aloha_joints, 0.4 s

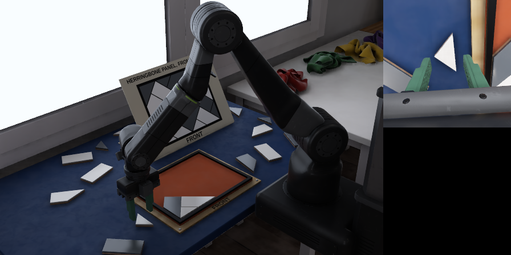R joints -60 49 90 0 41 62, 361 389 44, -1 -1 -100, -5 -100 1, 48. Torso joints 492. Base. Camera -539 1053 903, 63 -61 -47, -70 -72 -1
[-1.044, 0.850, 1.579, 0.002, 0.719, 1.090, 0.44, 0.492, 0.000, 0.000, 0.000]

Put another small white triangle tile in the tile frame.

[-1.047, 0.854, 1.569, 0.002, 0.720, 1.064, 0.44, 0.492, 0.000, 0.000, 0.000]
